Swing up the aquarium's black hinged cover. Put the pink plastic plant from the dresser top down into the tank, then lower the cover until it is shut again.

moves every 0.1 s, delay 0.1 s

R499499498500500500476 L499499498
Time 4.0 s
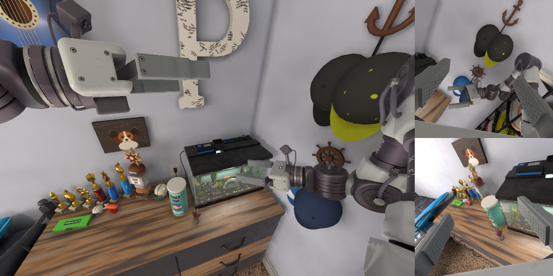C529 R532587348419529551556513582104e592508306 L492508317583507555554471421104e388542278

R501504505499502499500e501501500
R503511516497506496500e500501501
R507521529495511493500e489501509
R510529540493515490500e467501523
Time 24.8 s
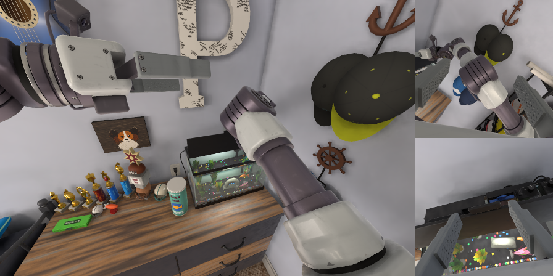C529 R533587435475561576595500531074e523527327 L493507316583507555554470422104e389541277

R499506504500500500497
R497513511
R496517514
R497514513
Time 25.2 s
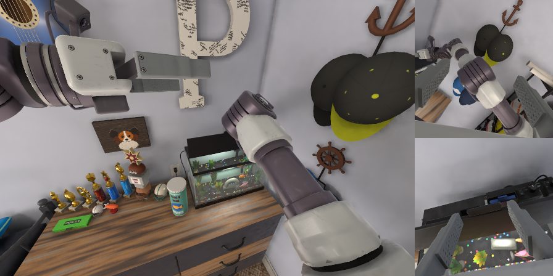C529 R532592439475561575595500531071e525532329 L493507316583507555555471422104e389541277

R498508507
hold
hold
R500498497500501500481
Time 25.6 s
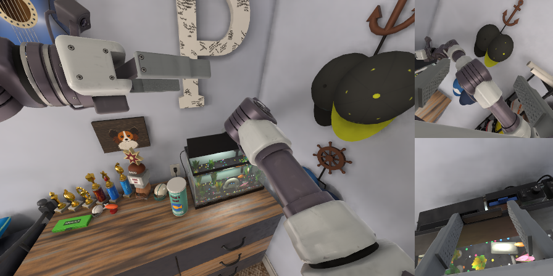C529 R531594440475561576595500531071e527534330 L493507316583507555554470422104e389541277

hold
R500499499500500500500
hold
hold
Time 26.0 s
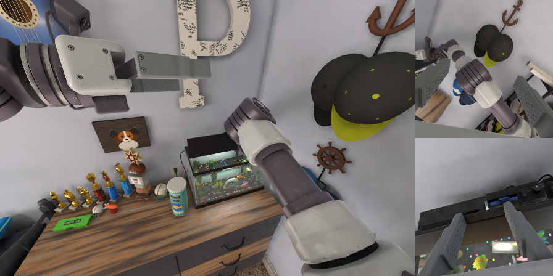C529 R531594441476561575595500531060e527534330 L493507316583507555554470422104e389541277

hold
R503499498501500500492
R504499493500500500500
R506499487
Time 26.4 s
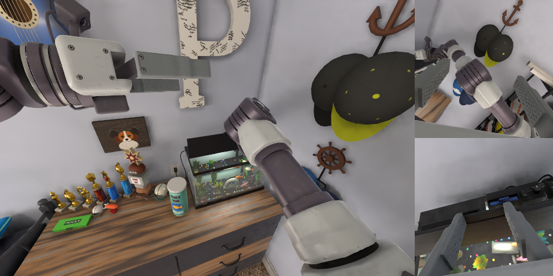C529 R531594440475560576595500531059e526534330 L493507316583507555554470422104e389541277

R508500481499500499500
R509501477498501499500
R510503474497501499500
R511506472
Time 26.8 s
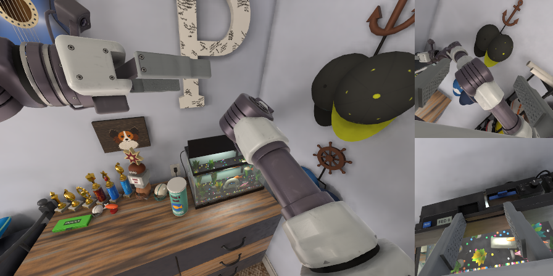C529 R533594433475561575595500531060e522530327 L493507316583507555554470421104e389541277

R511509471497501499500e492494495
R511512471e493495496
R511516471496501499500
R511519471496501499500
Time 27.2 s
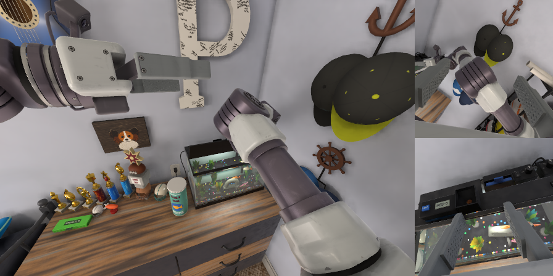C529 R537598422476563574595500531060e519528326 L493508316583507555554471421104e389542277

R510523472496501499500
R510526474496501499500
R508529477496501499500
R507531480496501499500
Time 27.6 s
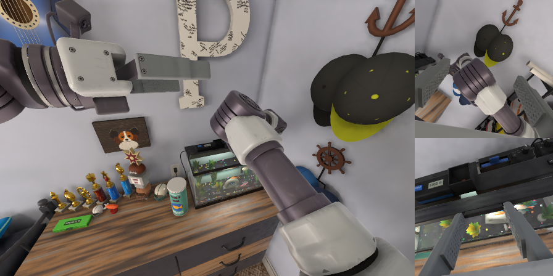C529 R540607412476566572595500532060e517530326 L493508316583507555554471421104e389542278

R506532484497501499500
R505533487497501499500
R504532491497501499500
R503530494497501499500
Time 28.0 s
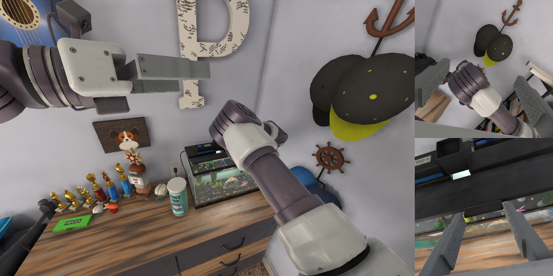C529 R542619406477568569595500532060e517536329 L492508317583507555554471421104e388542278

R502528497
R501525499498501499500
R501521501e501512503
R500517502
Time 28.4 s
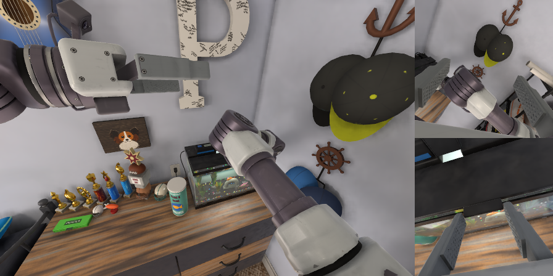C529 R543629404478570568595500531060e517542330 L492508317583507555555471422104e388542278

R500510503
hold
R500500503500501500500
hold
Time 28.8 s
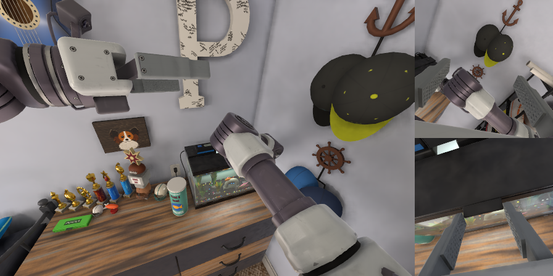C529 R543631404478571567595500531060e517543330 L492508317583507555554471421104e389542278

hold
R500499503500501500512
hold
hold
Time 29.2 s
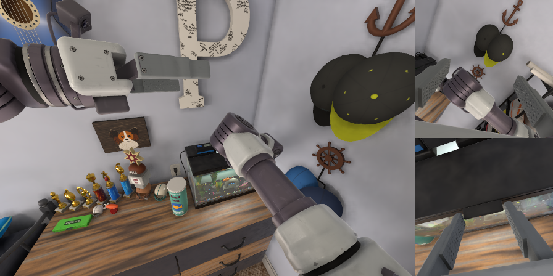C529 R543631405478571567595500531070e517543330 L492508316583507555554470422104e389542277

hold
R501494494
R503488488
R504478484501500500532
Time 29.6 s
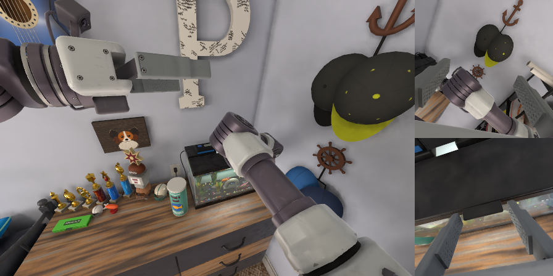C529 R543630403478571567595500530072e517542329 L493508316583507555554470421104e389541277

R505468481
R506462481
R506460482
R505464485
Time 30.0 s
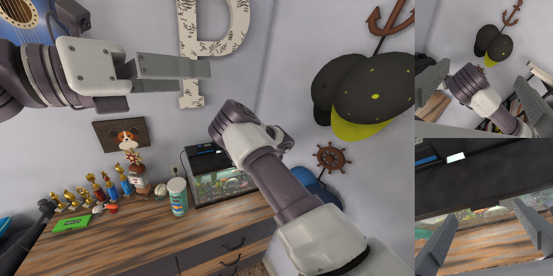C529 R546616396479570568595500530097e516532326 L493508316583507555554471421104e389541277

R503471488
R502482492
hold
hold
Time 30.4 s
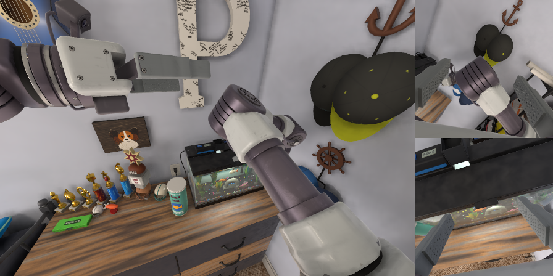C529 R546608393478570568595500530104e516526324 L493508316583507555554471421104e389542278

hold
R501499499
hold
hold
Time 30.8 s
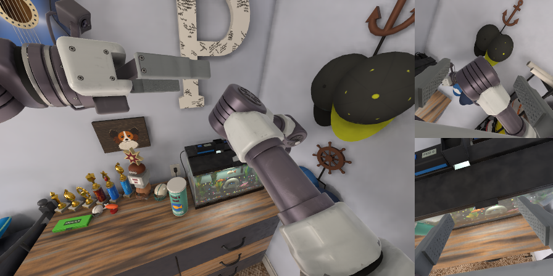C529 R546608393478570568595500531104e516525323 L493508316583507555554470422104e389542277

R501498498
hold
R501498499
hold
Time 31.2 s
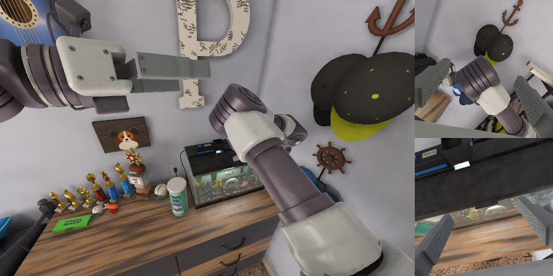C529 R547608393478570568595500531104e517525324 L493508316583507555554471421104e389542277

hold
hold
hold
hold
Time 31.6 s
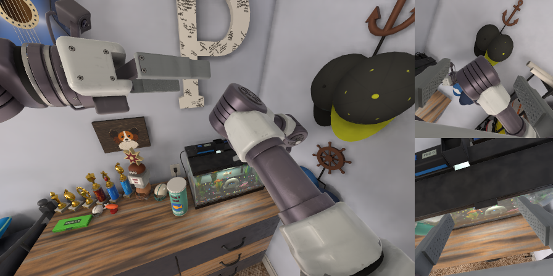C529 R547608393478570568595500531104e517525323 L493508316583507555554470422104e389542277

hold
hold
hold
hold
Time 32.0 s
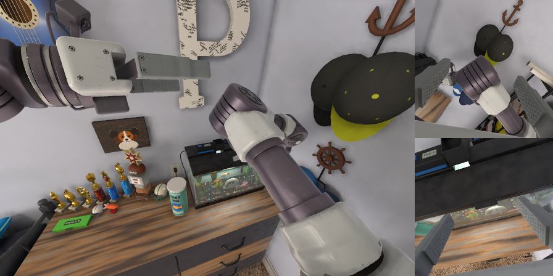C529 R547608393478570568595500531104e517525323 L493508316583507555554470422104e389542277

hold
hold
hold
hold
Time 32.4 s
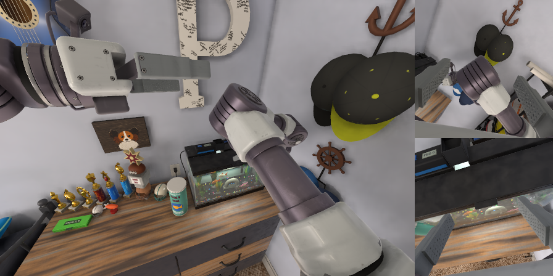C529 R547608393478570568595500531104e517525323 L493508316583507555554470422104e389542277

hold
hold
hold
hold
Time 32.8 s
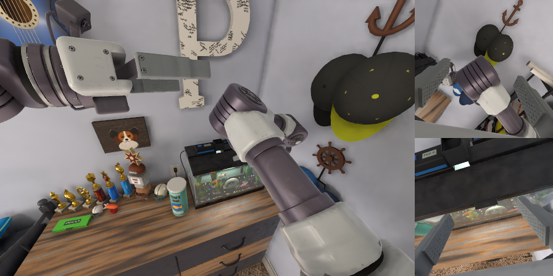C529 R547608393478570568595500531104e517525323 L493508316583507555554470422104e389542277

done
